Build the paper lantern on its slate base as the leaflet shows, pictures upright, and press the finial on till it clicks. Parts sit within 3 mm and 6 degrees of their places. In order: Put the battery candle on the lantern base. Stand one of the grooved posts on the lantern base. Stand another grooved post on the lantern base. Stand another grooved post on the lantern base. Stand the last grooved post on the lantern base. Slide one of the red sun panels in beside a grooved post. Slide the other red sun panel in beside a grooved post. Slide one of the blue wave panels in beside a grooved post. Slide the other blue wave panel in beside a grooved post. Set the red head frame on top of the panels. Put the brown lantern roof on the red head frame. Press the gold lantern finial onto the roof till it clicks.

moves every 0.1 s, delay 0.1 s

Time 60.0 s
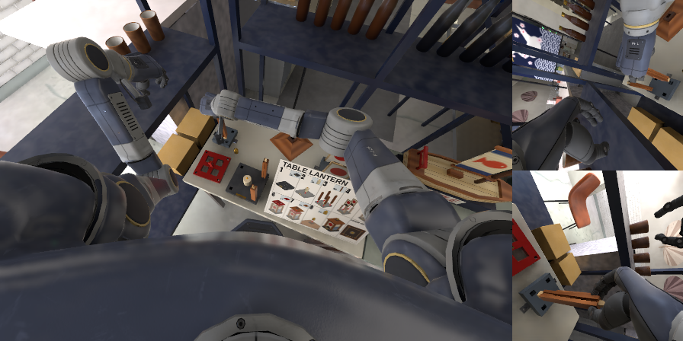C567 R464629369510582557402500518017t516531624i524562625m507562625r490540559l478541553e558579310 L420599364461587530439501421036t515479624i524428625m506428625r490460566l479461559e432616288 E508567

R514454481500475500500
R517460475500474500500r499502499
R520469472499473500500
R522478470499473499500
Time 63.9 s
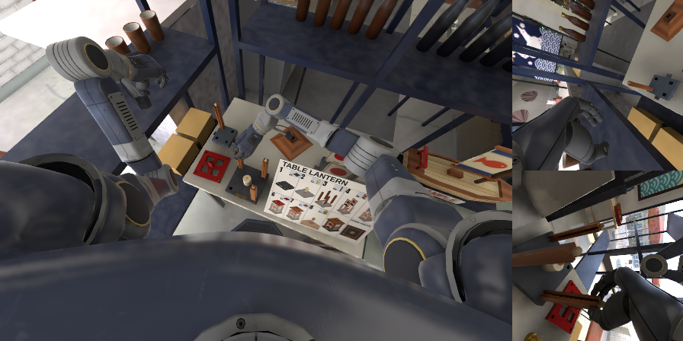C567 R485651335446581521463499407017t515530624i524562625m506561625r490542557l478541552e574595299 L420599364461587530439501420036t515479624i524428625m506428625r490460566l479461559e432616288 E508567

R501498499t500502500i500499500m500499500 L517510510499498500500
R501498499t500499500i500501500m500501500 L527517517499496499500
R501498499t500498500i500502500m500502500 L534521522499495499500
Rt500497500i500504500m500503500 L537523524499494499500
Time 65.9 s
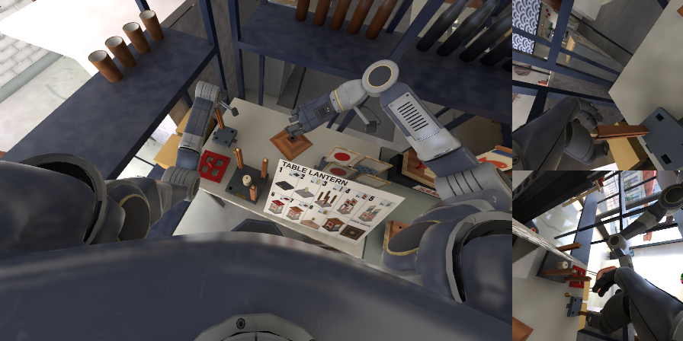C567 R541612338469584544418500442036t515522624i524572625m506572626r490540566l479539559e617583271 L456652394461590516460499408036t515479624i524428625m506428625r490460566l479461559e447619288 E508567

R548481504499515499500e515490477
R548482505499515499500e513490479
R547482505498515499500e511489482
R544483505498515499500e509489485
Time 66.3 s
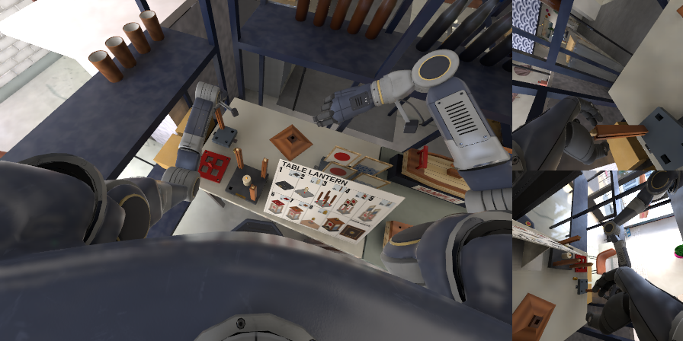C567 R563604341480586548407499463036t515522624i524572625m506572626r490540566l479539559e623578261 L456652394461590517460500408036t515479624i524428625m506428625r490460566l479461559e447619288 E508567

R540484505499513499500e508490486
R530488503499510499500
R518492502499506499500
R508496501500503499500
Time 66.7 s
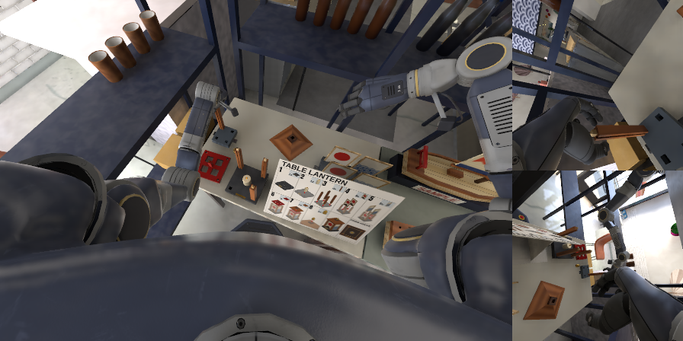C567 R577599343488587549403500477036t515522624i524572625m506572626r490540566l479539559e625575257 L456652394461590517460500408036t515479624i524428625m506428625r490460566l479461559e447619289 E508567

hold
hold
hold
hold
hold
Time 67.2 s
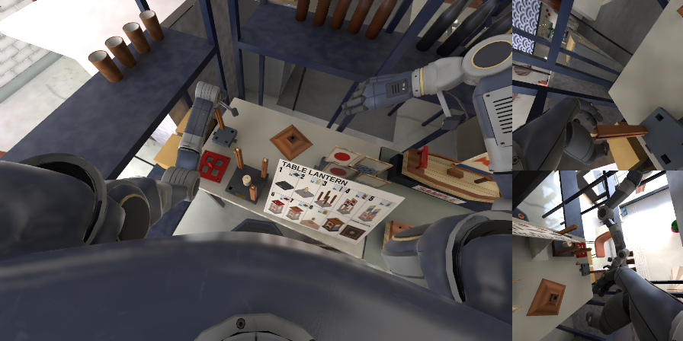C567 R577599343489586549402500478036t515522624i524572625m506572626r490540566l479539559e626575256 L456652394461590517460500408036t515479624i524428625m506428625r490460566l479461559e447619288 E508567

R498500499 L499500499
R497500499 L498500499
hold
hold
hold
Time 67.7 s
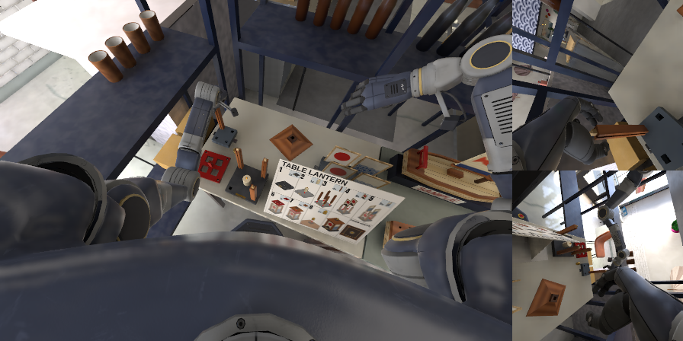C567 R577599343489586549402500478036t515522624i524572625m506572626r490540566l479539559e626575257 L456652394461590517460500408036t515479624i524428625m506428625r490460566l479461559e447619288 E508567

Lt500495500i500504500m500505500
L499500500
L498500500t500495500i500504500m500505500
Lt500495500i500504500m500505500
Lt500496500i500504500m500505500
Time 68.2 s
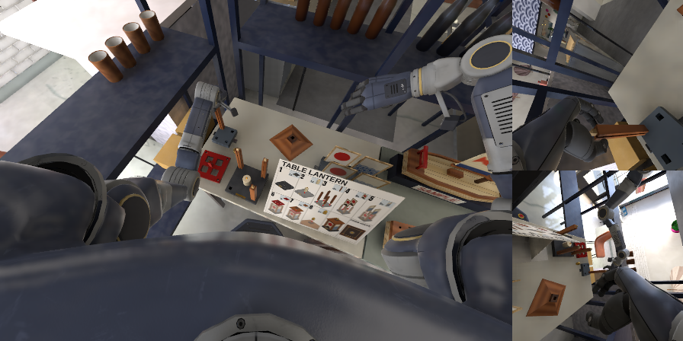C567 R577599343489586549402500478036t515522624i524572625m506572626r490540566l479539559e626575257 L456652395461590516460499408024t515473624i524433625m506434625r490460566l479461559e447619289 E508567

Lt500496500i500504500m500505500
Lt500496500i500504500m500505500
Lt500501500i500504500m500501500
Li500504500
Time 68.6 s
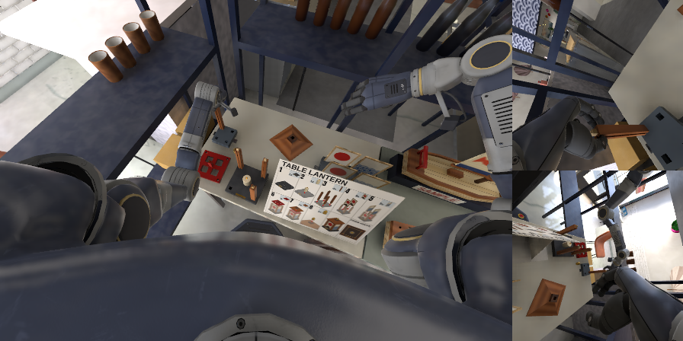C567 R577599343489586549402500478036t515522624i524572625m506572626r490540566l479539559e626575257 L456652395461590517460500408017t515471625i524438625m506438626r490460566l479461559e447619289 E508567

Lt500496499i499500500m500502499
Lt501490498i500500499m500505499r500500499l500500499
Lt501489497i500501499m500505498r500500497l500500497
L499496499t501491498i500503499
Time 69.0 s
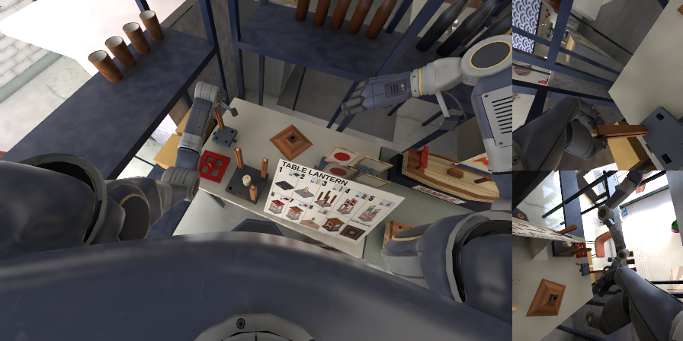C567 R577599343489586549402500478036t515522624i524572625m506572626r490540566l479539559e626575257 L456652395461590517460500408016t515469624i524438625m506439626r490460564l479461558e447619289 E508567

L499488499t500493498r500500497l501500497
L499479498r500500497
L500474496500503499500l500499498
L500469493500507499500r500500497l500499498
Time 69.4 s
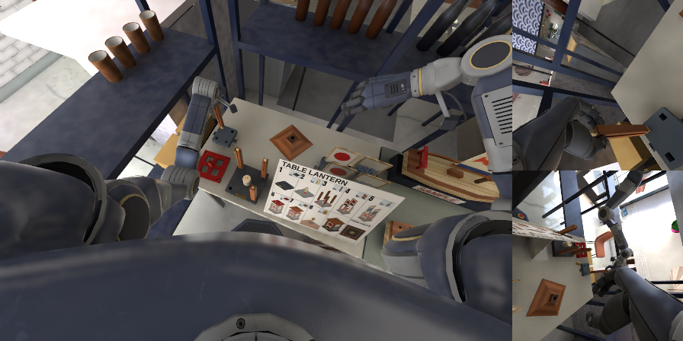C567 R577599343489586549402500478036t515522624i524572625m506572626r490540566l479539559e626575257 L456645394462591517459500409016t515469624i524438625m506439626r490460561l479460555e446618289 E508567

L500461488500513500500
L501454485500518500500
L501451483500520500500r500499499l500499499
L501449483500520500500
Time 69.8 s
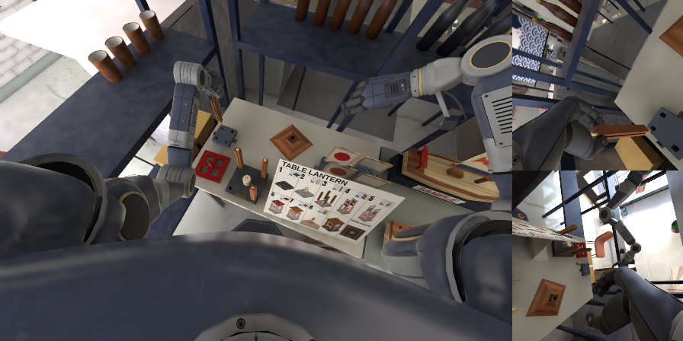C567 R577599343489586549402500478036t515522624i524572625m506572626r490540566l479539559e626575257 L457626389467590527438500422016t515469624i524438625m506439626r490460559l479459553e443617291 E508567

L501448483499520500500
L501448482499521500500r500499499l500500499
L501449481499522499500
L501452479499523499500
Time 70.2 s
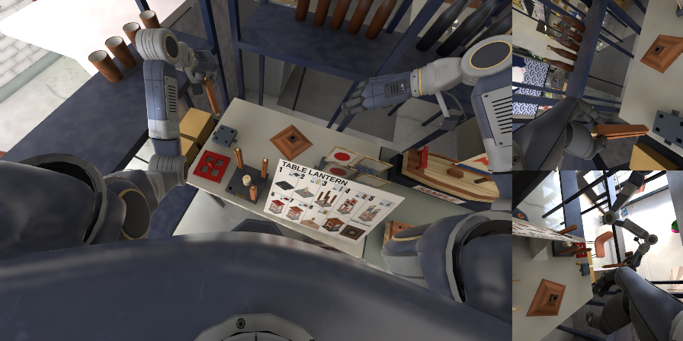C567 R577599343489586549402500478036t515522624i524572625m506572626r490540566l479539559e626575257 L458603381477590536416500445016t515469624i524438625m506439626r490458558l478459552e438610299 E508567

L501458476499525500500
L502467473499526500500
L502477471500526499500e483486507
L502486470500527499500e477489501
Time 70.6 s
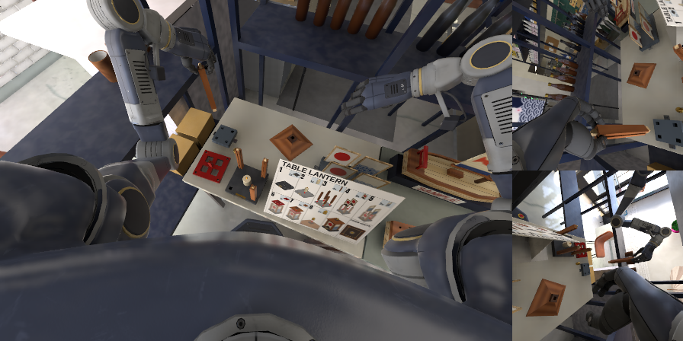C567 R577599343489586549402500478036t515522624i524572625m506572626r490540566l479539559e626575257 L460589370492590542402500481016t515469624i524438625m506439626r490458558l478459552e432603305 E508567

L502493470499527500500e475491498
L503497470499526500500e476492496
L503498469499526499500e477492495
L503497469499527499500e479491496
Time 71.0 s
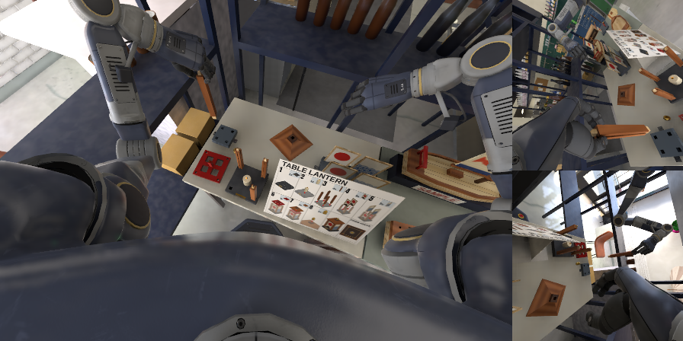C567 R577599343489586549402500478036t515522624i524572625m506572626r490540566l479539559e626575257 L462586357509590542402500521016t515469624i524438625m506439626r490458558l478459552e422600303 E508567

L503498469499527500500e479489496
L504498470499526500500e477486496
L504497470499526500500e475483495
L503497470499527499500e475480496
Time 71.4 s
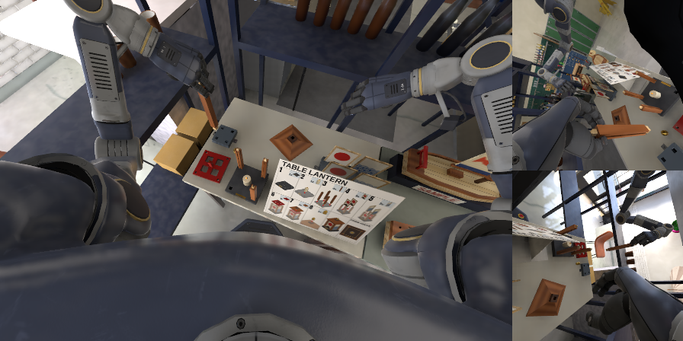C567 R577599343489586549402500478036t515522624i524572625m506572626r490540566l479539559e626575257 L465586344524590535418499558016t515469624i524438625m506439626r490458558l478459552e412595301 E508567

L503497470498527499500e477478497
L504499471498526500500e480478498
L504504472499526500500e483480498
L504513473499526499500e486484497
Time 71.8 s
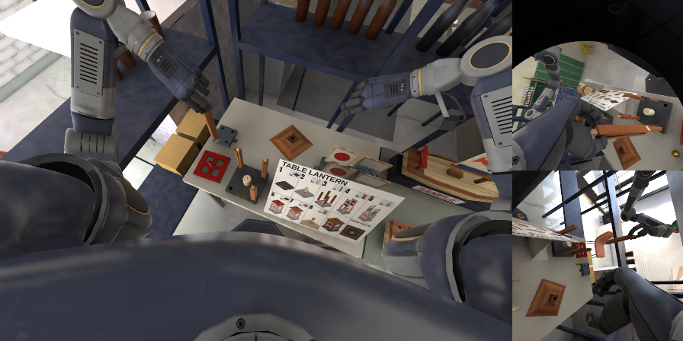C567 R577599343489586549402500478036t515522624i524572625m506572626r490540566l479539559e626575257 L467586331536591522448500585016t515469624i524438625m506439626r490458558l478459552e402586299 E508567

L504523475499526499500e490490496
L504533477500526500500e493493496
L503542480500525500500e492492496
L503547482500523500500e493490498
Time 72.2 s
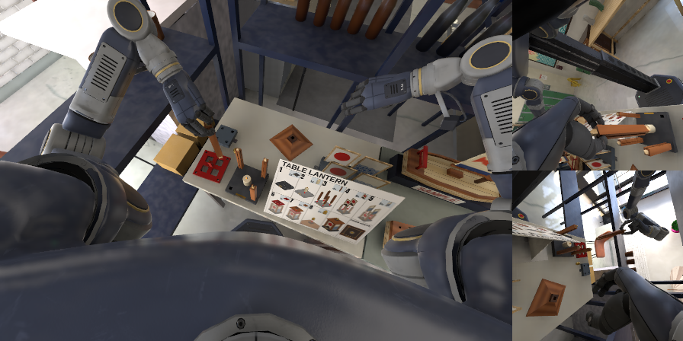C567 R577599343489586549402500478036t515522624i524572625m506572626r490540566l479539559e626575257 L469600321542591506485500599016t515469624i524438625m506439626r490458558l478459552e398582297 E508567

L502549483500522500500e495488502
L502549484500522500500e499485508
L502549484500521500500e503485512
L502549485500520500500e510494514
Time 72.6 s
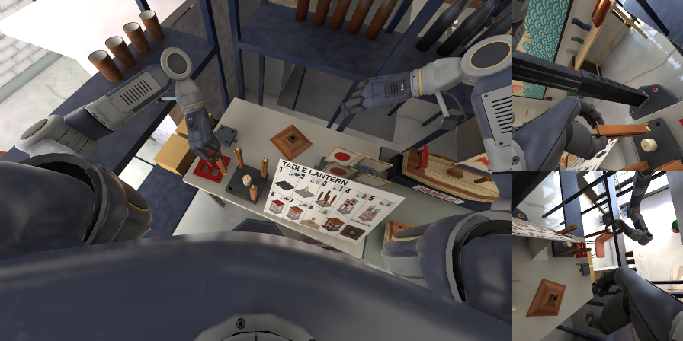C567 R577599343489586549402500478036t515522624i524572625m506572626r490540566l479539559e626575257 L471622313541591492518500598016t515469624i524438625m506439626r490458558l478459552e397576299 E508567

L502546486500519500500e514506512
L502540488500515500500e514513508
L501532493501509500500e510513504
L500523497e506510501
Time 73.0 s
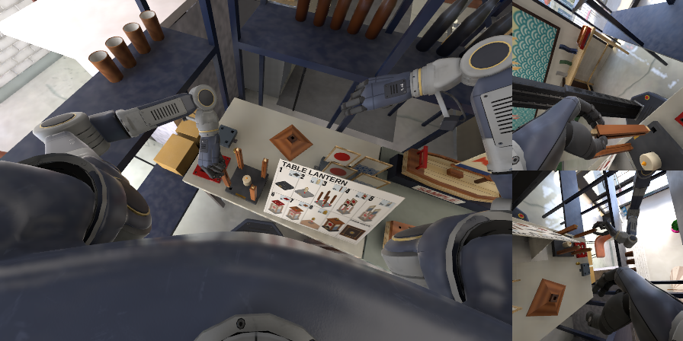C567 R577599343489586549402500478036t515522624i524572625m506572626r490540566l479539559e626575257 L471640308539591483539500592016t515469624i524438625m506439626r490458558l478459552e402580302 E508567

L500514498e504506500
R499499499 L500507499
L499503499
L499501499
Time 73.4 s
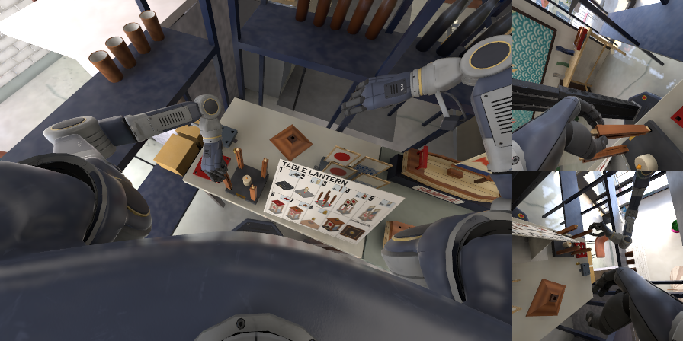C567 R577599343489586549402500478036t515522624i524572625m506572626r490540566l479539559e626575257 L471645308539591483540500592016t515469624i524438625m506439626r490458558l478459552e403582302 E508567

hold
hold
L501501499
L501503499
L501504499
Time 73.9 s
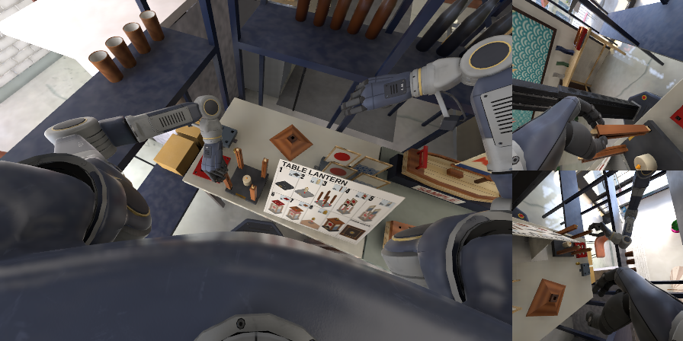C567 R577599343489586549402500478036t515522624i524572625m506572626r490540566l479539559e626575257 L472646308539591483540500592016t515469624i524438625m506439626r490458558l478459552e403583302 E508567

L500504499
L499504499
L499505499t499493499m500506498r499499500
L499506498500501500500
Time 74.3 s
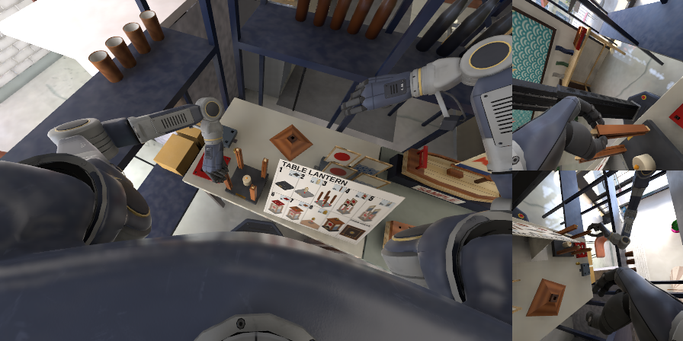C567 R577599343489586549402500478036t515522624i524572625m506572626r490540566l479539559e626575257 L472648308539591483540500592016t515470624i524438625m507439626r490458557l478459552e404584302 E508567

L499507498
L499508498500501499500
L499507499501501499500
L499504499
